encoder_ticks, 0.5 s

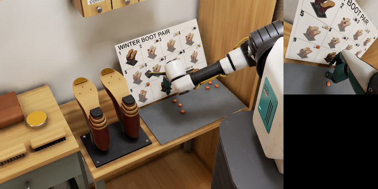R joints -27 49 90 8 -68 106, 235 -609 828, 0 0 -100, 2 -100 0, 9, tips 16 29 124, 16 63 125, 6 43 74, -10 40 66, -21 39 59. Torso joints 459. Base. Camera 368 581 1912, -1 -73 -68, -100 6 -4
1746,2604,3070,2142,1269,3256,9,16,29,124,16,63,125,6,43,74,-10,40,66,-21,39,59,459,0,0,2048

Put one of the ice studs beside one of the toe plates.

1713,2549,2995,2073,1393,3248,12,15,28,125,15,67,125,6,43,74,-10,40,65,-21,39,59,459,0,0,2048
